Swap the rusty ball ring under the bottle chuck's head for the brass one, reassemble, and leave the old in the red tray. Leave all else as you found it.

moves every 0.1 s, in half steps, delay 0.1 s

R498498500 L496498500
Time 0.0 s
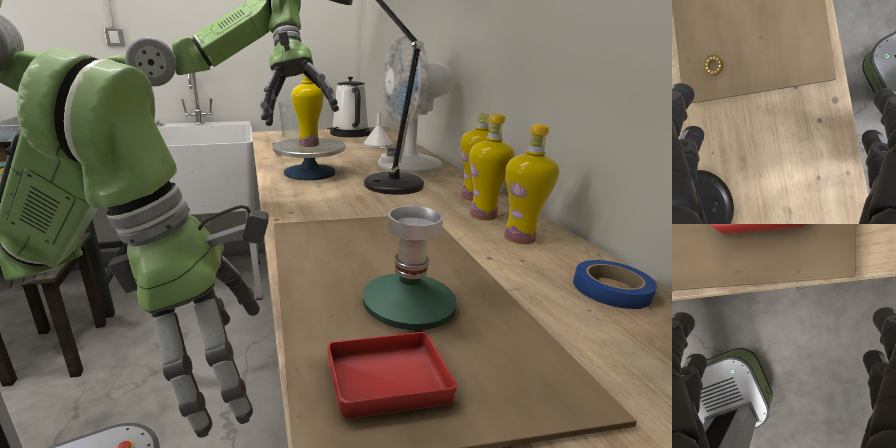C523 R474576332530595506512502401126t518426647i518574647m482574647r482426647e401560361 L481537481518586452402520499126t518574647i518426647m482426647r482574647e402513487

R498496500 L496500500
R496492500e502494500 Le502500502
R496486500e500488500 Le500498500
R496478500e502482500 Le500496500
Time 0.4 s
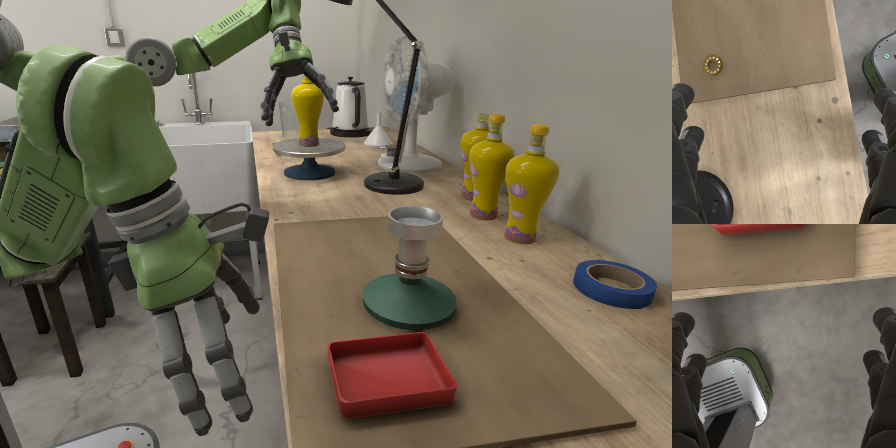C523 R474575332530595506512502401126t518426647i518574647m482574647r482426647e401559361 L481537481518586452402520499126t518574647i518426647m482426647r482574647e402513487

R496472502e500474502 Le498494500
R498468502e500470502 Le498492500
R498464500e502466500 L496500502e498492500
R496462500e504466500 Le498492500
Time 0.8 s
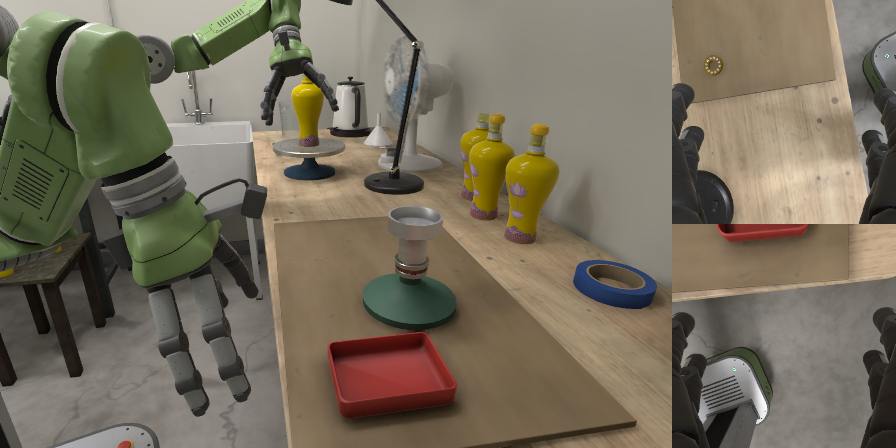C523 R474569332530595506512502401126t518426647i518574647m482574647r482426647e401554361 L481537481518586452402520499126t518574647i518426647m482426647r482574647e401511487

R496458500e504464500 Le498492500
R498462500e502466500 L496500500e498492500
R498466500e502468500 Le498490498
R496470502e500472502 Le498490498
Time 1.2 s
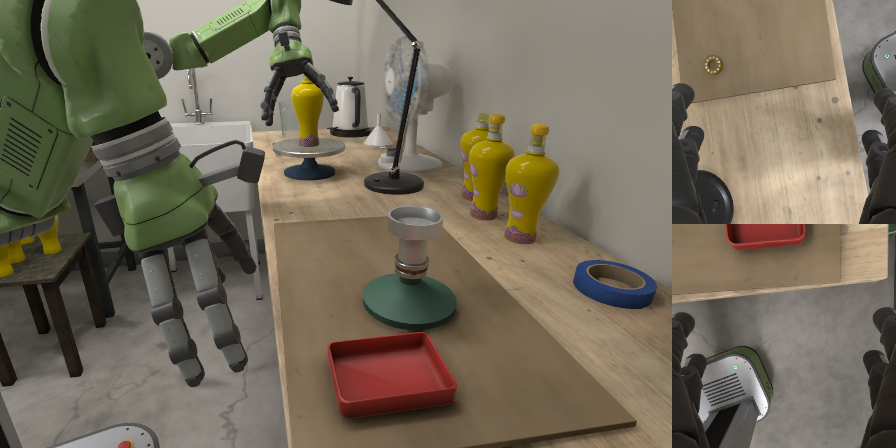C523 R474561332530595506512502401126t518426647i518574647m482574647r482426647e401545361 L481537481518586452402520499126t518574647i518426647m482426647r482574647e400509487

R496472502e500474502 Le498490498
R496472500e504476500 Le498492498
R498474500e502478500 Le498492500
R498476500e502480500 Le498492500
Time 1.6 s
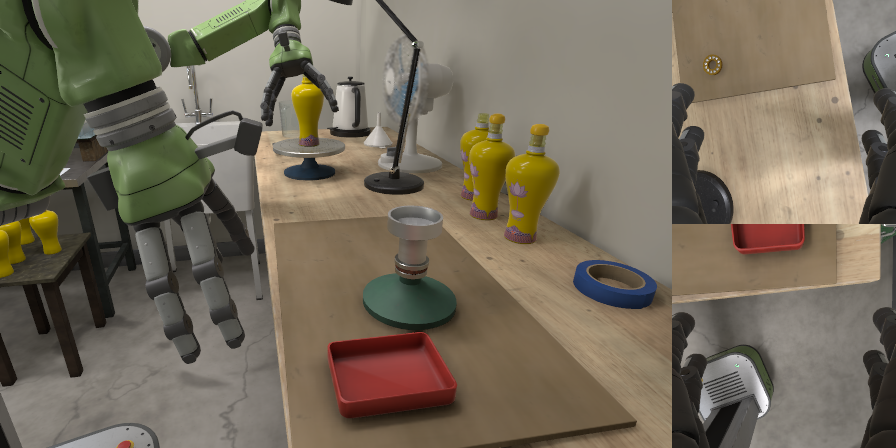C523 R474555332530595506512502401126t518426647i518574647m482574647r482426647e401540361 L481537481518586452402520499126t518574647i518426647m482426647r482574647e400507487

R496480500e500484502 Le498492500
R496482500e500486502 Le500492500
R496484502e502486502 Le500494500
R498486502e502488500 Le500494500
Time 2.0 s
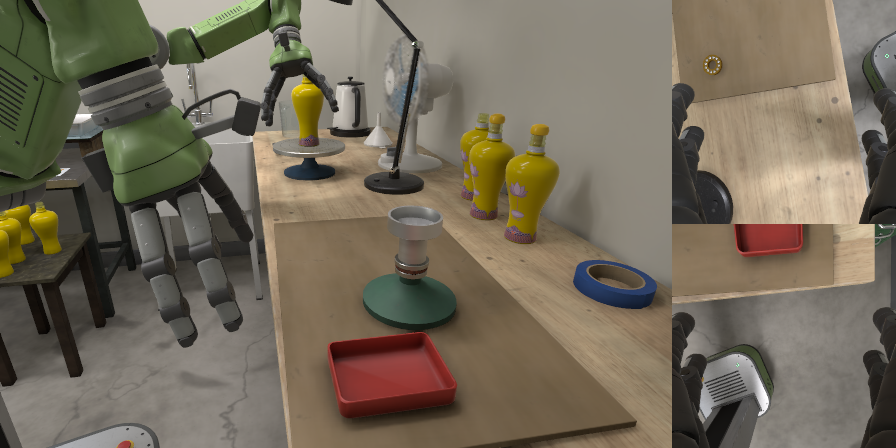C523 R474552332530595506512502401126t518426647i518574647m482574647r482426647e401537361 L481537481518586452402520499126t518574647i518426647m482426647r482574647e399506487

R498488500e502490500 Le500494500
R498486500e502490500 Le500494500
R496486500e502490500 Le500494500
R496488500e504492498 Le500494500
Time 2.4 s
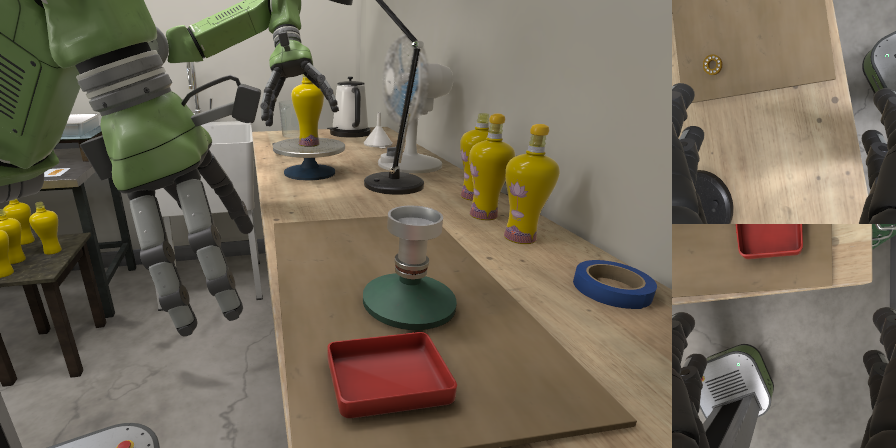C523 R474550332530595506512502401126t518426647i518574647m482574647r482426647e401534361 L481537481518586452402520499126t518574647i518426647m482426647r482574647e399505487

R496490500e500492500 Le500496500
R496490500e500492502 Le500496500
R496490502e502492502 Le500496500
R498490502e502494500 L496496500e500496500
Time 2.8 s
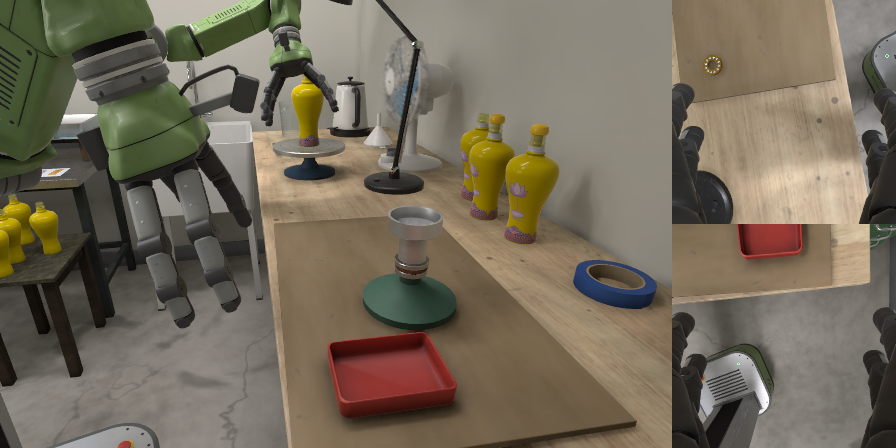C523 R474548332530595506512502401126t518426647i518574647m482574647r482426647e401532361 L481537481518586452402520499126t518574647i518426647m482426647r482574647e399504486

R498492500e502496500 Le500496500
R498494500e502496500 Le500496500
R496494500e502496500 Le502496500
R496494500e502496500 Le502496500
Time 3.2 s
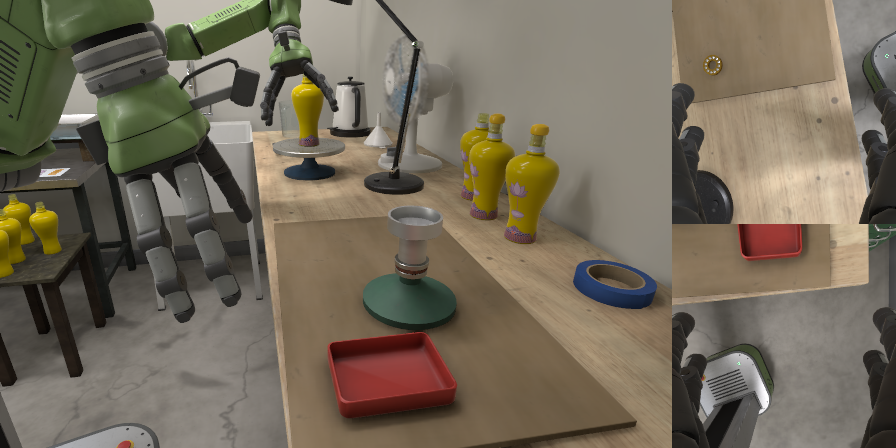C523 R474547332530595506512502401126t518426647i518574647m482574647r482426647e401531361 L481537481518586452402520499126t518574647i518426647m482426647r482574647e399504486

R496494500e502496500 Le500496500
R496492502e502496502 Le500496500
Re502496502 Le502496500
hold
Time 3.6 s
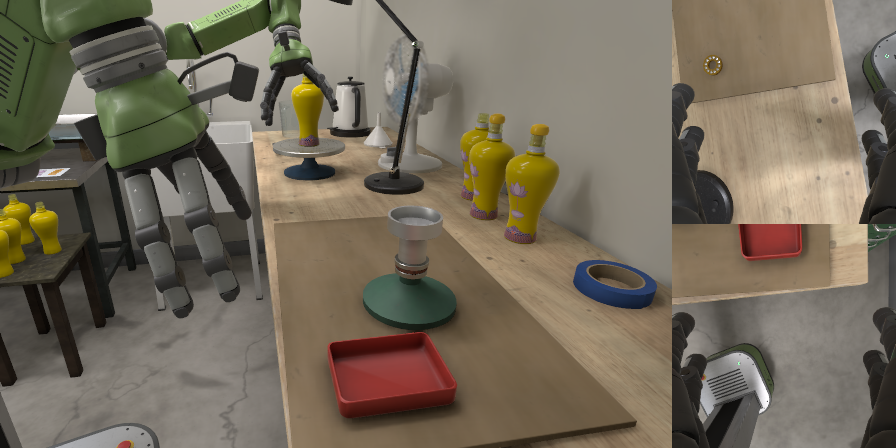C523 R474546332530595506512502401126t518426647i518574647m482574647r482426647e401530361 L481537481518586452402520499126t518574647i518426647m482426647r482574647e398503486

hold
R498496502498498500500 L494498503502502498500
R496496519494486499500 L481498508507512491500
R494494541488472497500 L461500514512524485500
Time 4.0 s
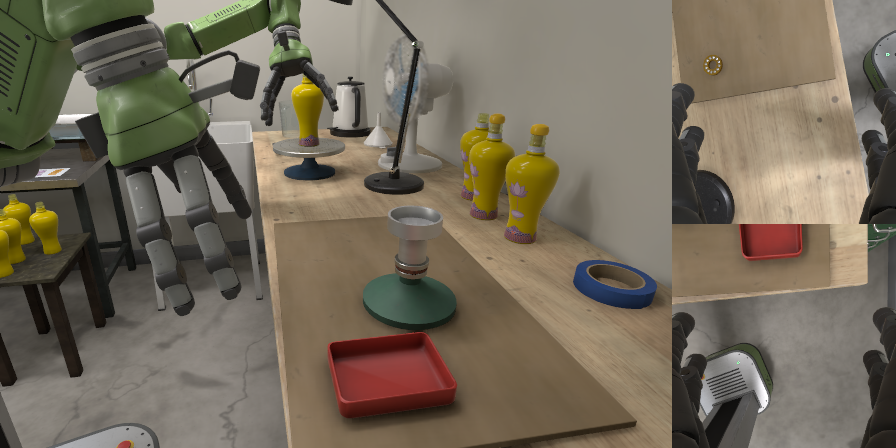C523 R474546332530595505514501401126t518426647i518574647m482574647r482426647e401530361 L480537481519586453402522500126t518574647i518426647m482426647r482574647e398503486

R491492567484464498500 L440502522516528480500
R489492586482464498500 L425502528520528480500
R486492598482464498500 L413504531524526481500e424522486
R487492604482464500500 L405504534526524483500e420520482
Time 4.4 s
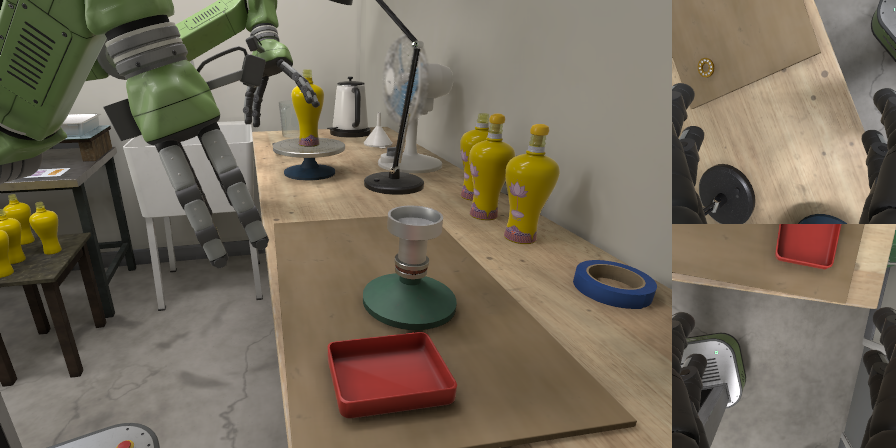C523 R473545347530595501538489408126t518426647i518574647m482574647r482426647e397531367 L468538486523589461409534523126t518574647i518426647m482426647r482574647e388509485

R489492606482466500500 L403504534527524485500
R491494606482466502500 L405508534527526487500
R491494606482466502500 L407508536529526487500
R491494608482466502500 L407506536529526489500e423528480
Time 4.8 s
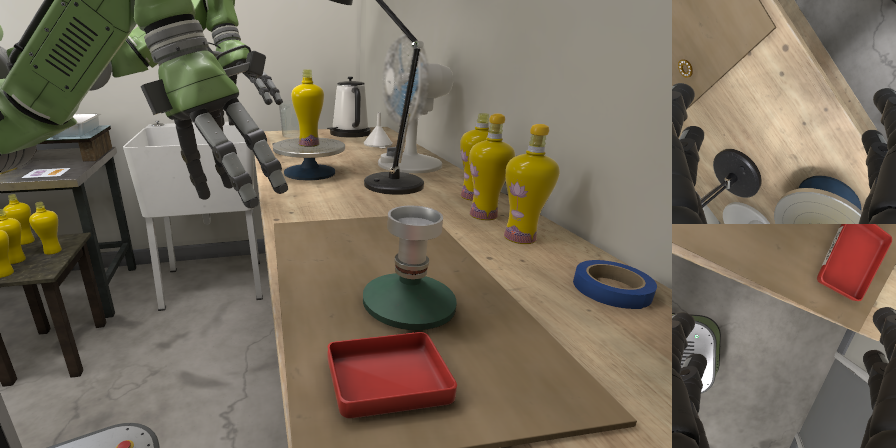C523 R471543372530595494563476426126t518426647i518574647m482574647r482426647e390530375 L446539495530592476421538548126t518574647i518426647m482426647r482574647e365516480

R491492608482466502500 L413506531527526491500e438532480
R489492608482464504500 L423504528525528491500e448530483
R489492606482464504500 L440504522523532493500e462524486
R491492606482466504500e519484530 L457504515521536494500e473514489
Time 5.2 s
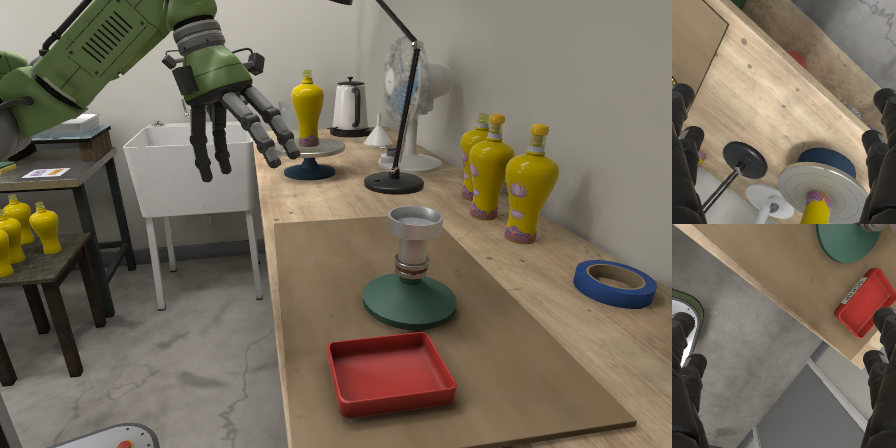C523 R469542392530595489578469445126t518426647i518574647m482574647r482426647e390527379 L431540501533593486433533567126t518574647i518426647m482426647r482574647e355521476

R492492597483466506500e526486533 L479504506523550493500e489508493
R493494587485464506500 L492502503525566493500e500504500
R495496567486464505500 L498500500529584493500
R495496547486462505500 L498498498533596490500e502496500
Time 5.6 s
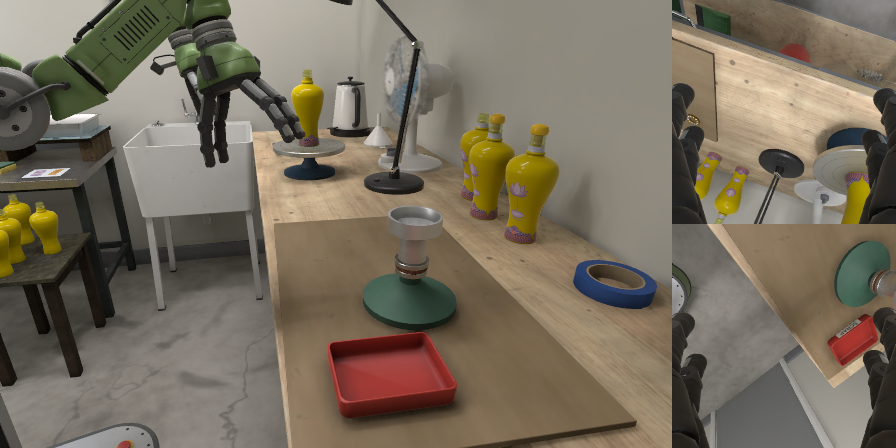C523 R468541412530594484590467472126t518426647i518574647m482574647r482426647e394523386 L427541503533594489469522592126t518574647i518426647m482426647r482574647e352524475

R494496521485452508500 L498498496533590490500
R494496505481440510500e502496504 L498498498527574491500e500500500
R498498496477426514500 L496498496515544494500
R500500498473414515500e500500502 L498498498506516497500
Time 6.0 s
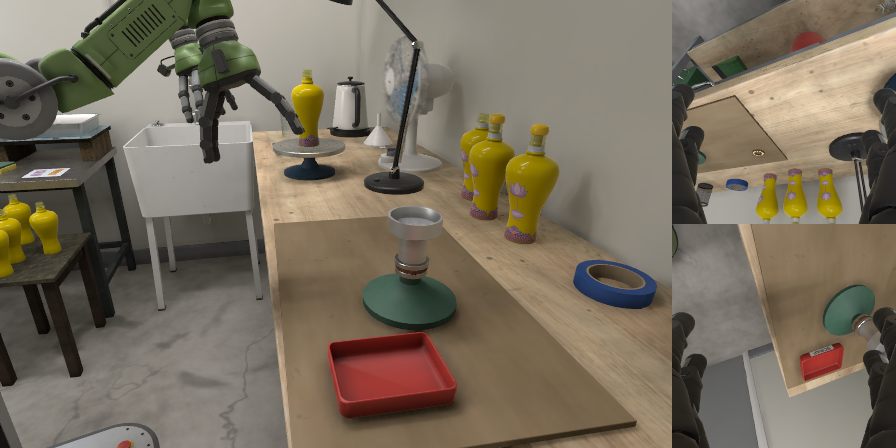C523 R467540417530594483595472512126t518426647i518574647m482574647r482426647e395520388 L427541503533594489528501596126t518574647i518426647m482426647r482574647e351523475

R500500498472408517500e500502502
R500498500472410517500e502502502
R500498498473420515500e500500502
R498500498479434510500
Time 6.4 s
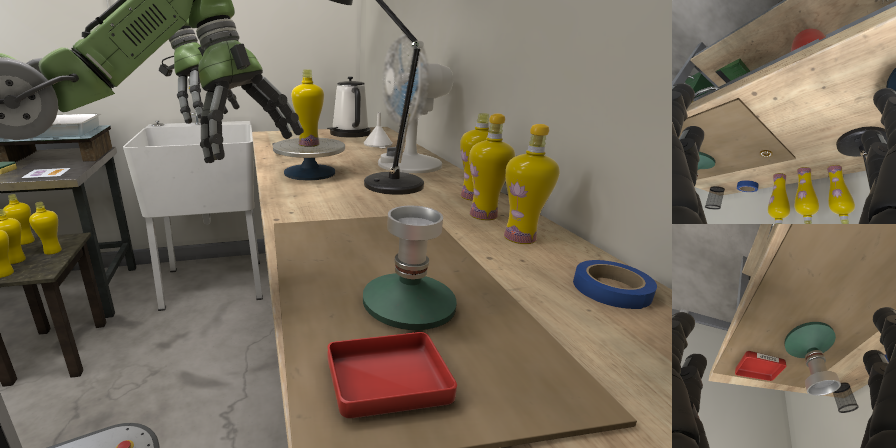C523 R468540417530594483569491572126t518426647i518574647m482574647r482426647e395520388 L427541503533594490531500595126t518574647i518426647m482426647r482574647e352523475

R496498498489460507500
hold
hold
hold
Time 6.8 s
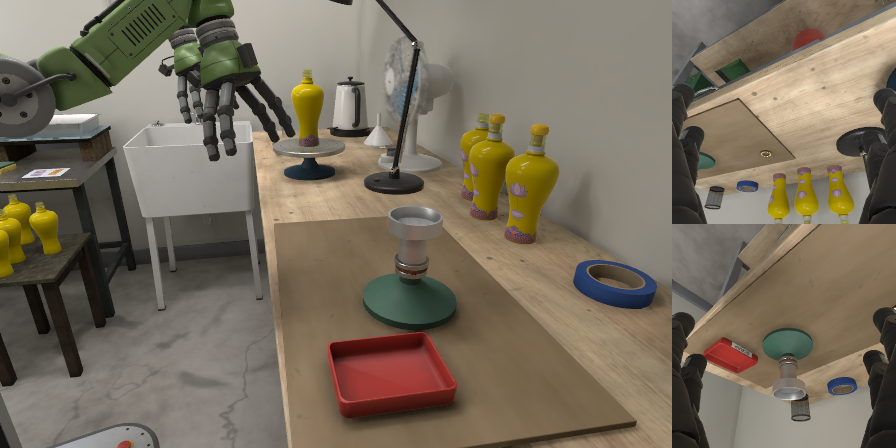C523 R467540416530594483549500587126t518426647i518574647m482574647r482426647e395520388 L427541503533594490531500595126t518574647i518426647m482426647r482574647e351523475

hold
hold
L496498498
R496498498
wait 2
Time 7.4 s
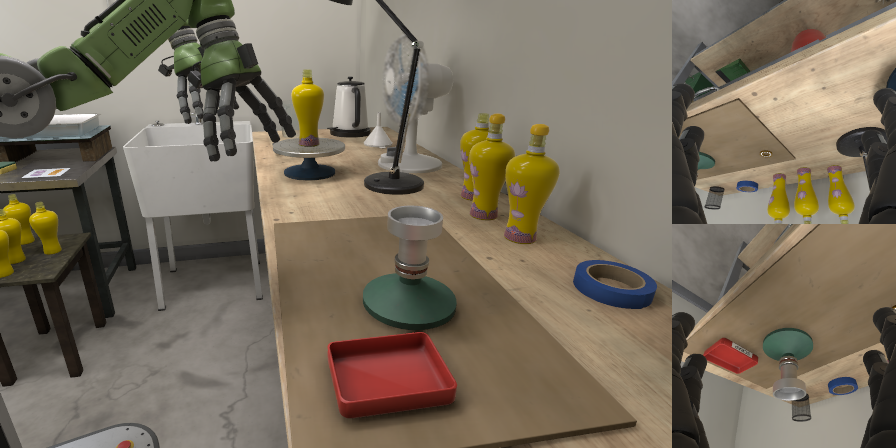C523 R467540416530594483550500587126t518426647i518574647m482574647r482426647e395520387 L427541503533594490530500595126t518574647i518426647m482426647r482574647e351523475

hold
hold
B504494495
L498498498 B510485487
R503500494500500500500 B518474478
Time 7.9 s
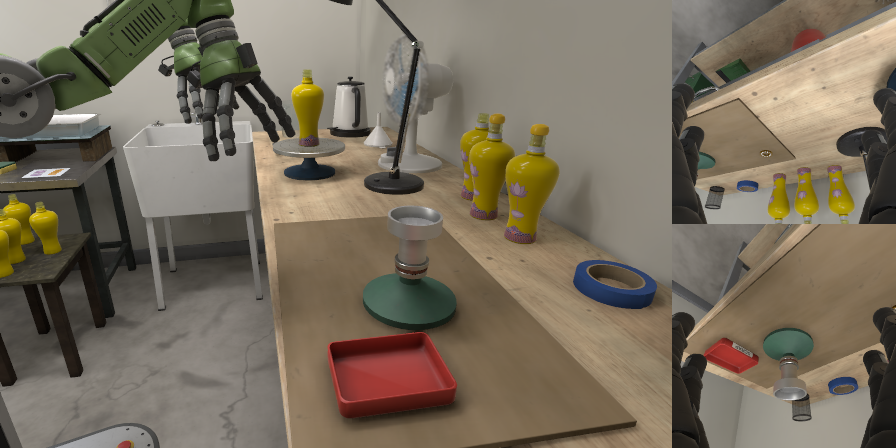C523 R467540416530594483550500587126t518426647i518574647m482574647r482426647e395520387 L428540503533594489531500595126t518574647i518426647m482426647r482574647e352523474

R511504489 B524464470
B529455462
B533448457
R504502496500500500500 B535445455
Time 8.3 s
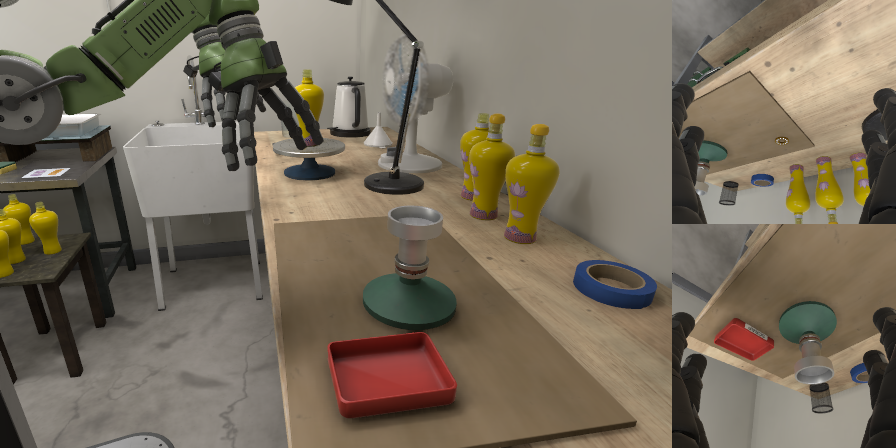C523 R485540392528594480559500581126t518426647i518574647m482574647r482426647e413520368 L454540482532594486540500592126t518574647i518426647m482426647r482574647e380523460

B535445455
R492496501 B533448456
B530452459
B527458464
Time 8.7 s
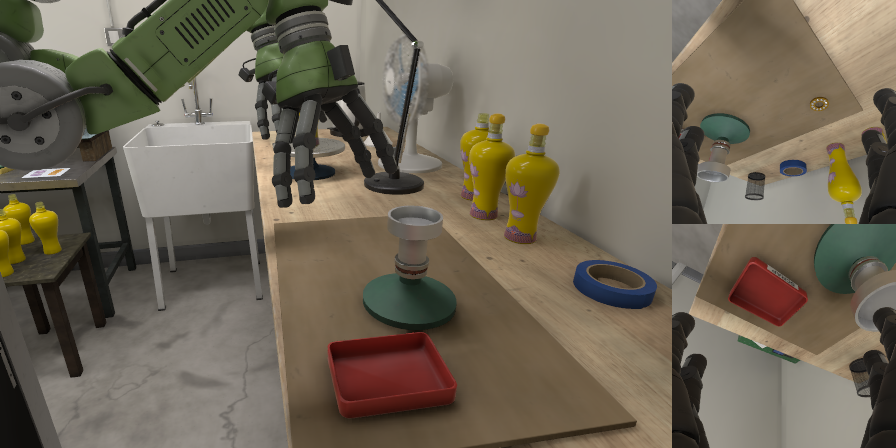C523 R506540358525594477569500573126t518426647i518574647m482574647r482426647e429520344 L487541451529594482552500585126t518574647i518426647m482426647r482574647e408523440

B522467472
B515478481
B508488490
hold
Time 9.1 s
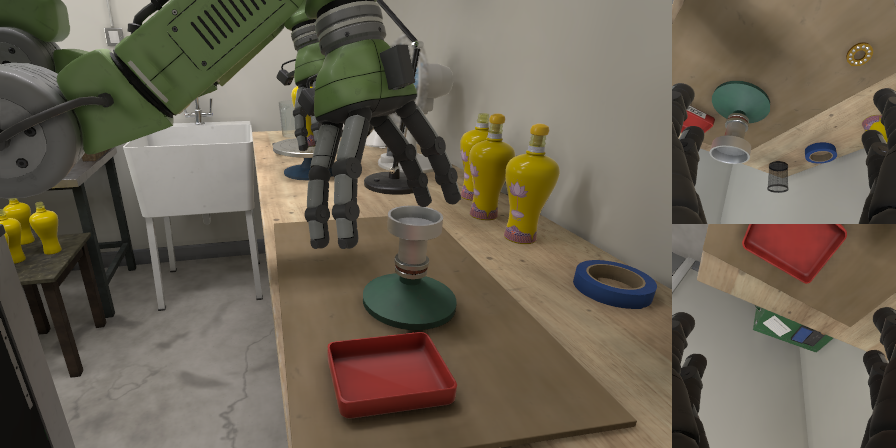C523 R514541338523594475574500568126t518426647i518574647m482574647r482426647e435519334 L502541432528594481558500581126t518574647i518426647m482426647r482574647e420523430

hold
hold
hold
hold
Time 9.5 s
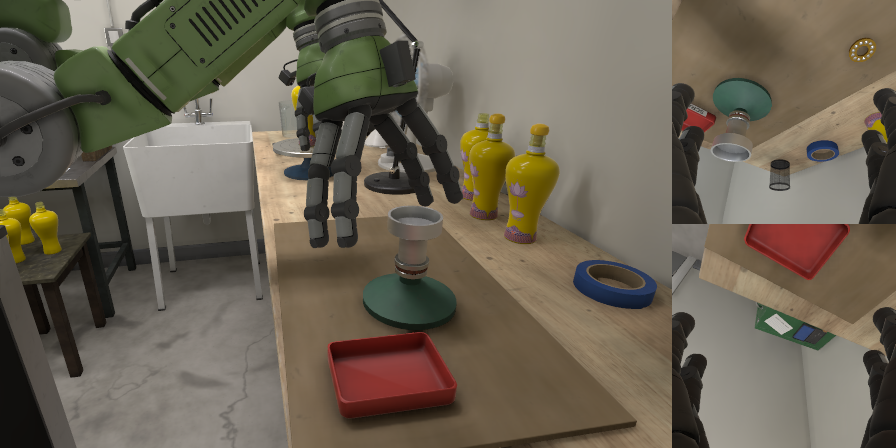C523 R513540339523594474574500567126t518426647i518574647m482574647r482426647e435519333 L501540433528594480558500581126t518574647i518426647m482426647r482574647e421523429

hold
hold
hold
hold
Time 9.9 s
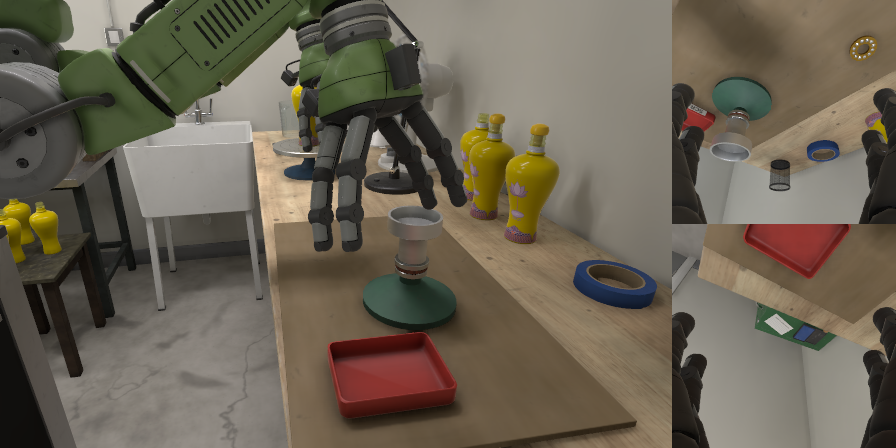C523 R514540337523594475574500567126t518426647i518574647m482574647r482426647e436520333 L503541432528594480558500581126t518574647i518426647m482426647r482574647e422523429

hold
hold
hold
hold
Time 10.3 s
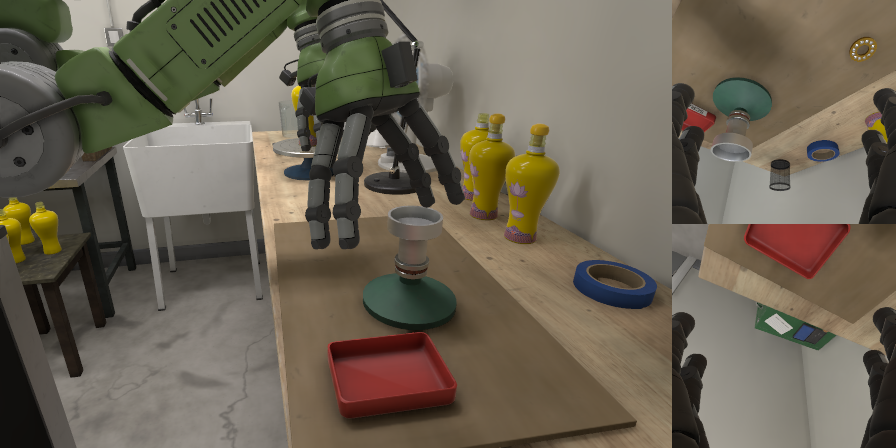C523 R514540338523594474574500567126t518426647i518574647m482574647r482426647e436520333 L502540433528594480558500581126t518574647i518426647m482426647r482574647e421523429

hold
hold
hold
hold
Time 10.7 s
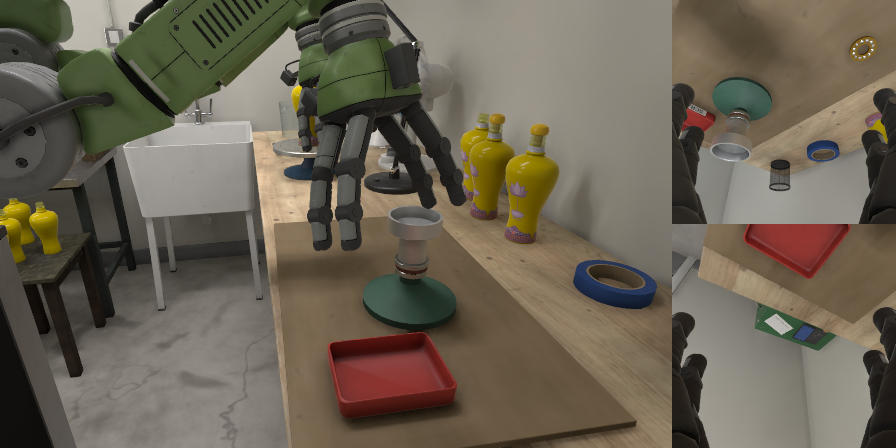C523 R514540338523594474574500567126t518426647i518574647m482574647r482426647e436520333 L502541432528594480558500581126t518574647i518426647m482426647r482574647e421523429

hold
hold
R501500506500494500500t500503500i500497500m500497500r500503500 Lt500497500i500503500m500504500r500496500
R501502514500486500500t500509500i500491500m500491500r500509500 Lt500491500i500509500m500509500r500491500
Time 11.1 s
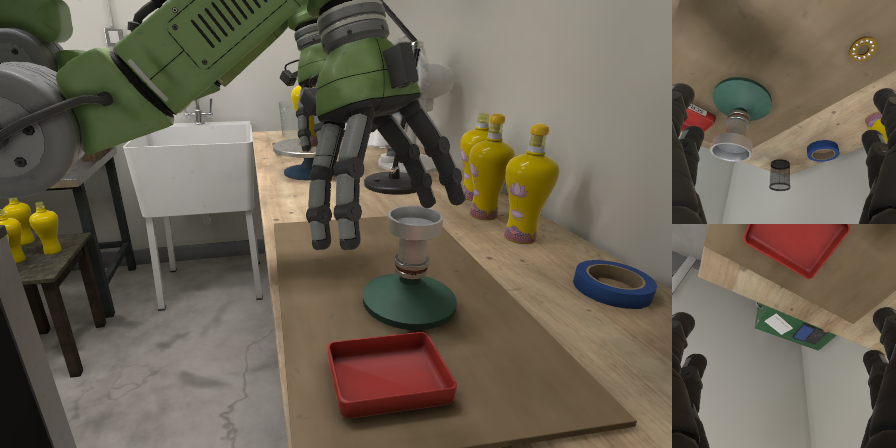C523 R514540338523594475574500567126t518426647i518574647m482574647r482426647e436520333 L502540432528594480558500581126t518574647i518426647m482426647r482574647e421523429

R503504524500478500500t500512500i500488500m500488500r500512500 Lt500488500i500512500m500512500r500488500
R503504532500472500500t500510500i500489500m500489500r500511500 Lt500490500i500511500m500511500r500489500
R504506538500466500500t500507500i500489500m500489500r500511500 Lt500492500i500511500m500511500r500489500
R504506540500464500500t500506500i500489500m500489500r500511500 Lt500494500i500511500m500511500r500489500
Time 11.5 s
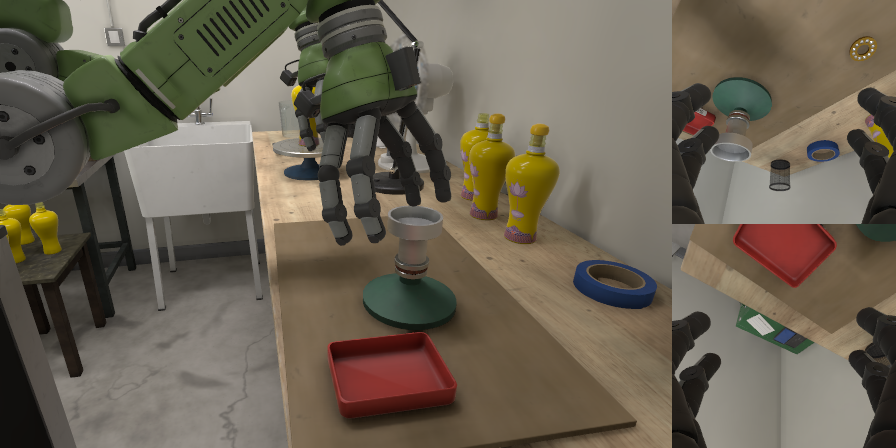C523 R515541344527594479561500579105t518439647i518560647m482560647r482440647e436521334 L502540432528594480558500581106t518561647i518439647m482440647r482560647e421523429

R506506542500462500500t500505500i500496500m500496500r500504500 Lt500495500i500511500m500511500r500489500
R506506542502462500500t500506500i500496500m500496500r500504500 Lt500494500i500511500m500511500r500489500
R506508542502462500500t500499500i500495500m500495500r500505500 Lt500493499i500511495m500511495r500489495
R506506542500462500500t500510501i500477499m500477499r500523499 Lt500492500i500511492m500511491r500489491
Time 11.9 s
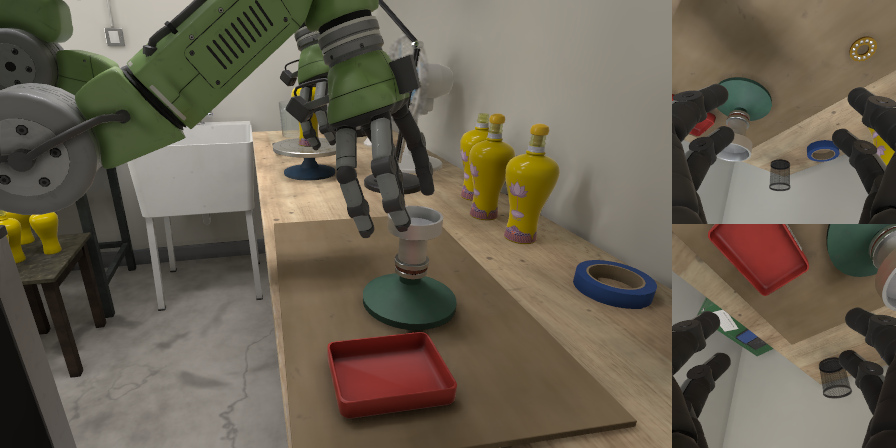C523 R517543353532594487537500593091t518446647i518553647m482553647r482447647e437524335 L502540432528594480558500581085t518554647i518453647m482453647r482547647e421523429

R506506542500462500500t500501500i500499500m500499500r500501500 Lt500492500i500512486m500512486r500488486
R506508542500462500500t500507500i500495500m500495500r500505500 Lt500491496i500506492m500506492r500494492
R506506542502464500500t500499499i500511500m500511500r500489500 Lt500491492i500504493m500504493r500496493
R506506542502462500500 Lt500491489i500503496m500502496r500498496
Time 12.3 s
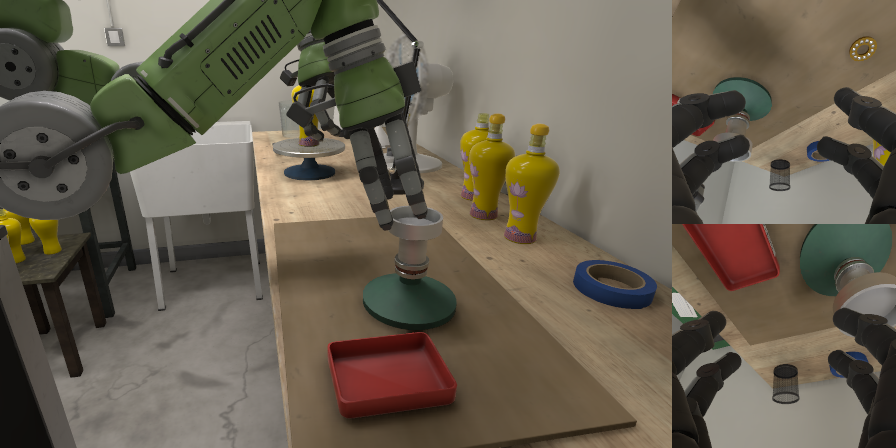C523 R519545362533594496510501600078t518451647i518544647m482544647r482456647e438526337 L502540432528594480558500581061t518542645i518466635m482466634r482534634e421523429

R506506542502462500500 Lm500502497r500498497
R506506542500462500500 Lt500497494
R506508542500462500500 Lt500497495
R506506540502464500500 Lt500496496
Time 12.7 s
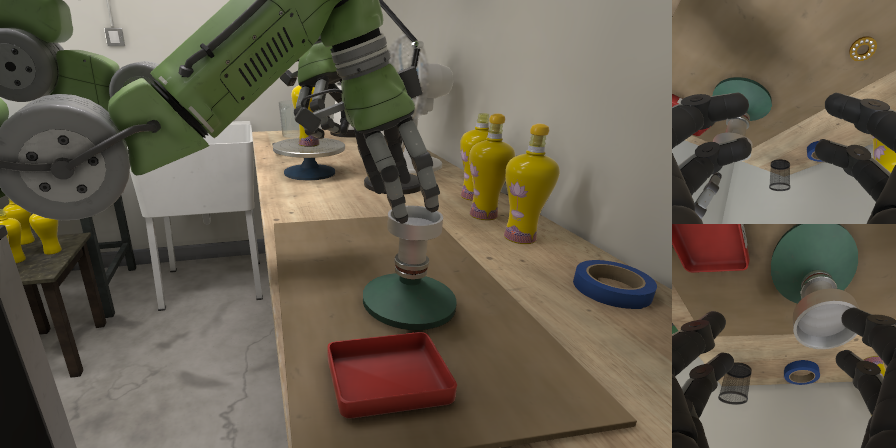C523 R521546372533594505481501598085t518450647i518551647m482551647r482449647e441527339 L502540432528594480558500581050t518535634i518469631m482468631r482532631e421523429

R506506536502466500500 Lt500497501i500505498m500506498r500494498
R505504532500470498500 Lt500501502i500499500m500500499r500500499
R503502524500478498500 Lt500500499i500499500m500499500r500501500
R502502516502486500500
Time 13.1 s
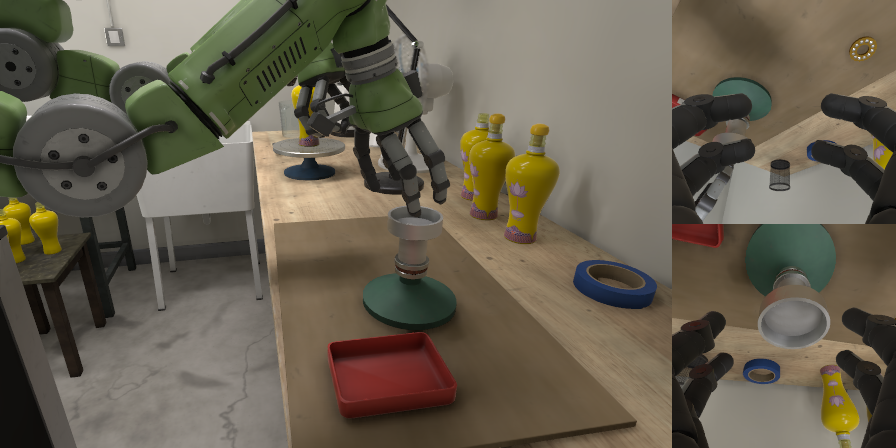C523 R523548380531594513458501591085t518449647i518551647m482551647r482449647e444527341 L502540433528594480558500581047t518533633i518470630m482470630r482530630e421523429

R501500506502492500500
hold
R498498498500500500500
hold
hold
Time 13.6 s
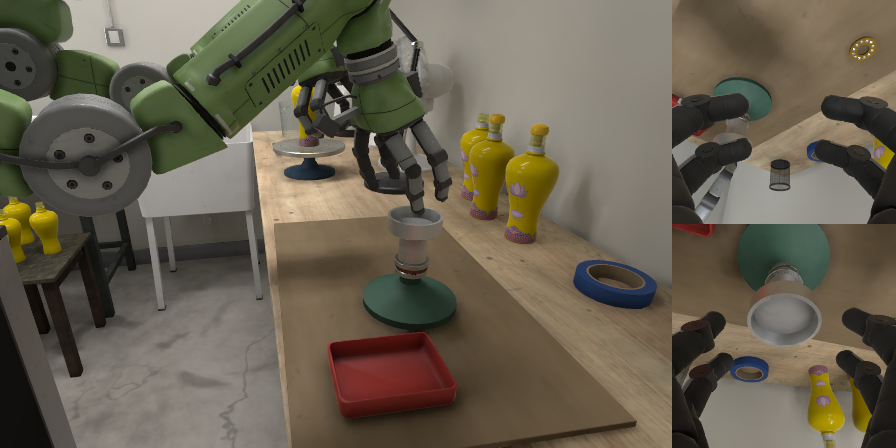C523 R523548381530594515454500589085t518449647i518551647m482551647r482449647e444527341 L502540433528594480558500581047t518532631i518469630m482468630r482532630e421523429

R502516504t500503500i500498500m500498500r500502500e496498500
R509532509t500505500i500497500m500497500r500503500
R513544511t500511500i500488500m500488500r500512500
R515546508t500499500i500500499m500500499r500500499
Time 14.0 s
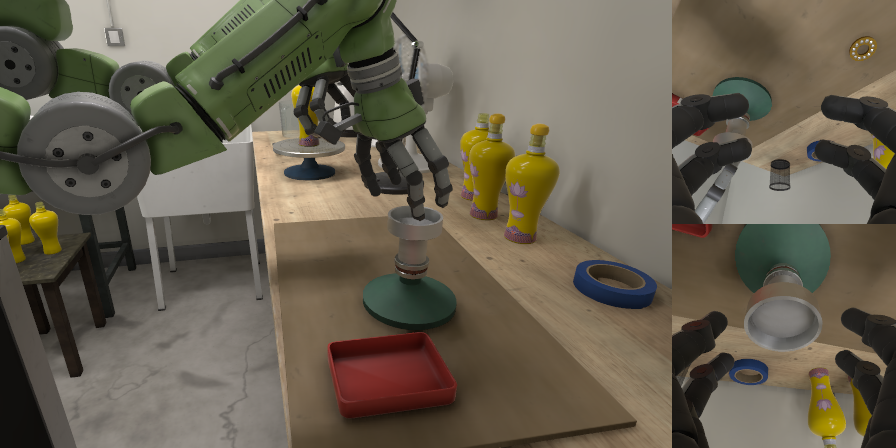C523 R525552383530594515454500589080t518453647i518549647m482549647r482451647e445528341 L502540433528594480558500581047t518532631i518469630m482468630r482532630e421523429

R511538505t500505500i500491500m500491500r500509500
R506528503t500496500i500498500m500498500r500502500
R502516502t500501500i500495500m500495500r500505500
R500506500t500504500i500495500m500495500r500499500
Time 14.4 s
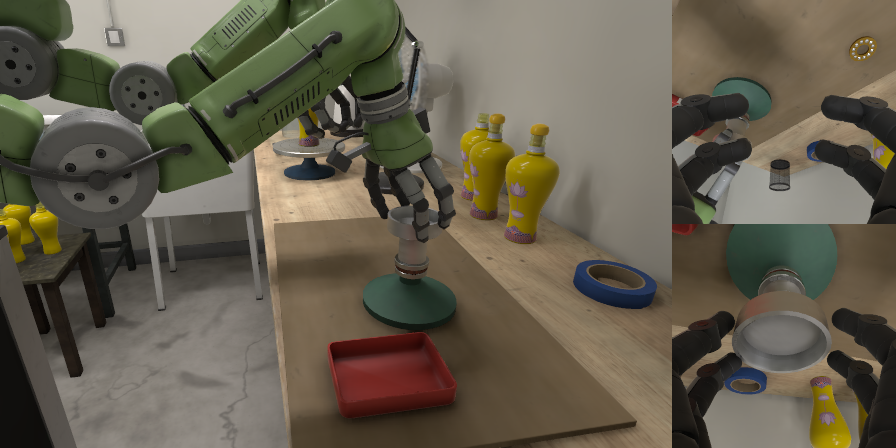C523 R527560384530594515455500589070t518456647i518542647m482542647r482457647e445531341 L502541433528594480558500581047t518532631i518469630m482468630r482532630e421523429

Rt500505500r500499500
Rt500505500i500495500m500495500
Rt500503499r500505499
Rt500510498i500486497m500486497r500516498
Rt500517497i500476495m500476495r500525496
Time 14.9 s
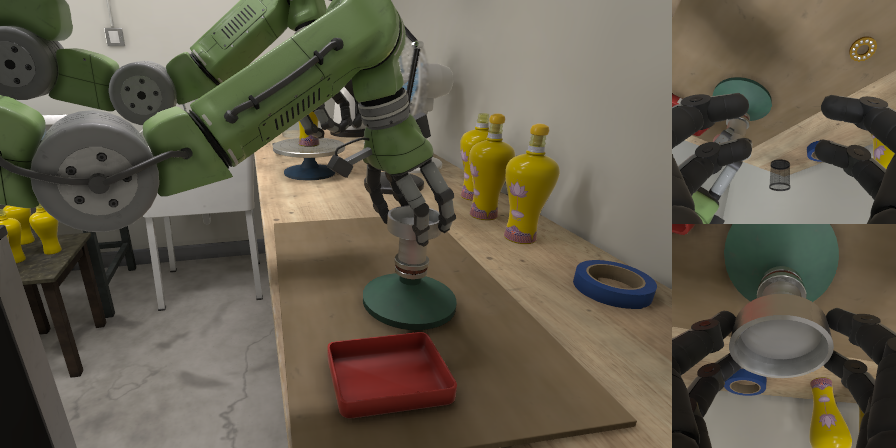C523 R527561384530594515454500589063t519459646i518538646m482538646r482459646e445531341 L502540433528594480558500581047t518532631i518469630m482468630r482532630e421523429

Rt500519497i500473494m500473494r500526495
Ri500474494m500475494
hold
R498496498i500475494 L500500496
R498478498 L506506483502506502500
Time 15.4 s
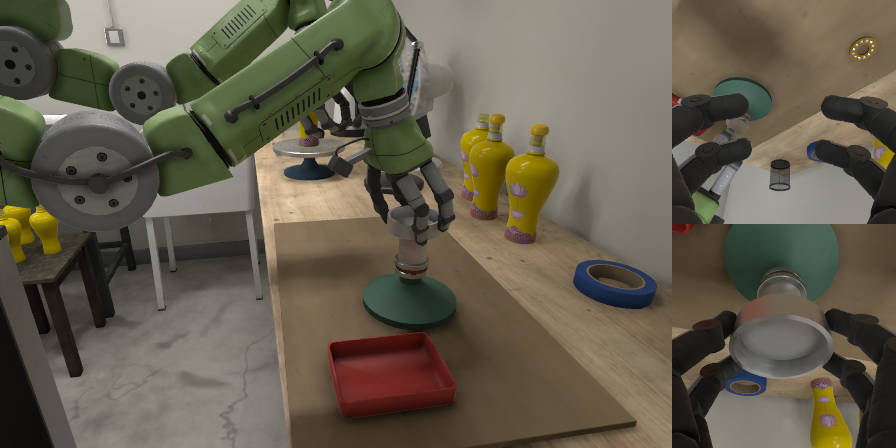C523 R527561384530594515455500589061t519460646i518537646m482537646r482460646e445531341 L502540432528594480558500581047t518532631i518469630m482468630r482532630e421523429

R498456498 L515514468506514503500
R502430498 L525522449509520505500
R503424490500502498500 L531528434511526507500
R515442454500506498500 L538534424513530509500
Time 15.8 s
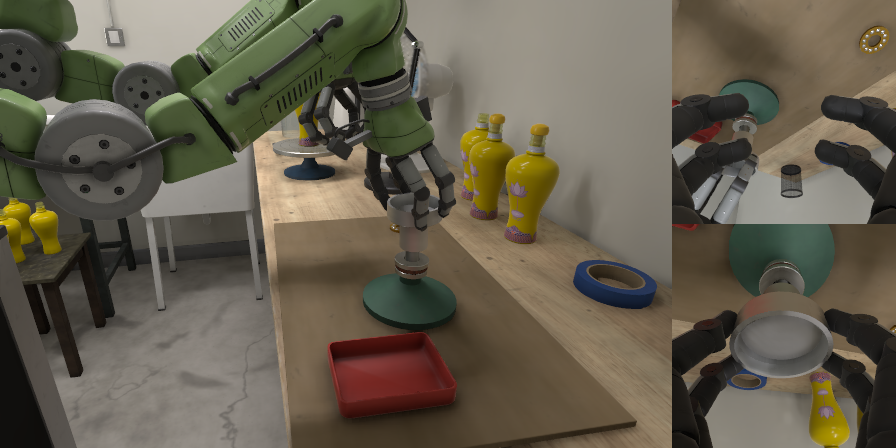C523 R527553384529594515455500589060t519460646i518536646m482537646r482460646e447527342 L506543426524595481565499576047t518532631i518469630m482468630r482532630e425523428

R527472417500510500500 L542536417515532508500
R535490394500512502500 L543536413515534508500
R534496388500512502500 L541536413513534509500
R533500390500512500500 L541536415513532509500
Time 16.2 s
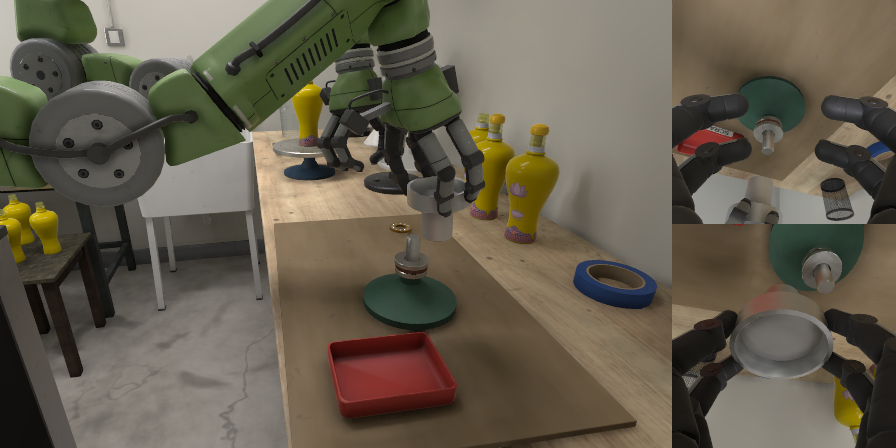C523 R532546369530594513460500592059t519461646i518536646m482537646r482460646e450524338 L514552410513598487581497558047t518532631i518469630m482468630r482532630e435521422

R533500392498514500500 L540536417513532509500
R530500400498514500500 L536532424513530507500
R527500411498512500500 L533528434511528505500
R521500429498508500500 L525520449508522503500
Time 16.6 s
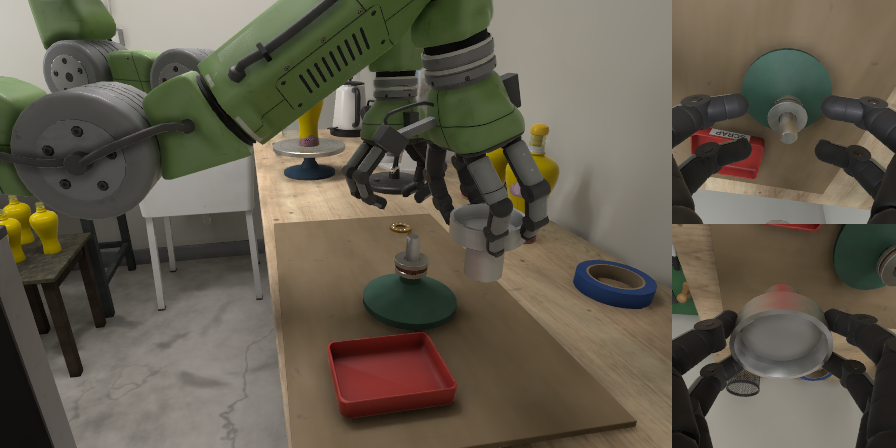C523 R541547344530595510470499595059t519461646i518536646m482536646r482460646e454523330 L524560391502600496594499535047t518532631i518469630m482468630r482532630e451516410

R515498450498506500500e514492484 L516512464504516502500
R505496475e507494491 L506506483502508500500
Re504496498
R494496505 L496498502
